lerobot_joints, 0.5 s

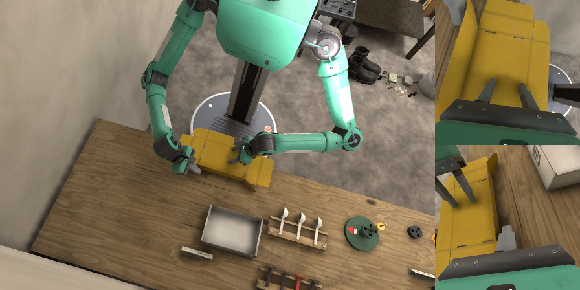R joints 37 17 -39 86 -111 86 -54, 592 -20 857, -10 61 -79, 99 9 -6, 0. L joints 29 40 -52 117 -120 72 -26, 456 86 837, 7 -51 -86, -99 -12 -1, 52. Torso joints 677. Base. Camera 1045 135 2097, -43 -9 -90, -39 92 9
{"right_j1.pos": 37.1, "right_j2.pos": 16.8, "right_j3.pos": -38.7, "right_j4.pos": 85.6, "right_j5.pos": -111.4, "right_j6.pos": 86.5, "right_j7.pos": -53.6, "right_grip.pos": 0, "left_j1.pos": 28.5, "left_j2.pos": 39.6, "left_j3.pos": -52.1, "left_j4.pos": 117.4, "left_j5.pos": -120.2, "left_j6.pos": 72.2, "left_j7.pos": -26.0, "left_grip.pos": 48, "t1.pos": 677.3, "forward.pos": 0.0, "left.pos": 0.0, "turn_left.pos": 0.0}

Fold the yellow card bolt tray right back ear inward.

{"right_j1.pos": 28.2, "right_j2.pos": 24.8, "right_j3.pos": -34.2, "right_j4.pos": 96.2, "right_j5.pos": -109.0, "right_j6.pos": 82.3, "right_j7.pos": -54.8, "right_grip.pos": 0, "left_j1.pos": 28.1, "left_j2.pos": 39.1, "left_j3.pos": -52.8, "left_j4.pos": 116.0, "left_j5.pos": -121.1, "left_j6.pos": 71.7, "left_j7.pos": -26.6, "left_grip.pos": 48, "t1.pos": 676.5, "forward.pos": 0.1, "left.pos": 0.0, "turn_left.pos": 0.0}
